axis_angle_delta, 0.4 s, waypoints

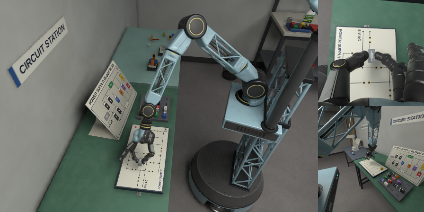R 540 554 87, -7 57 -82, 98 20 5, 11, tips 0 -17 175, 30 99 175, 0 17 177, -30 95 176. Camera 243 1141 1127, 23 -68 -70, -94 -35 2

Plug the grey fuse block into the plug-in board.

position: -0.1 0.9 -0.1; rotation: 0.49 -0.72 -0.49 0.4; gripper: 0.0; thumb: 0.0 2.8 -1.5; index: 0.0 0.0 0.0; middle: 0.0 -4.3 -2.6; ring: 0.0 0.0 0.0
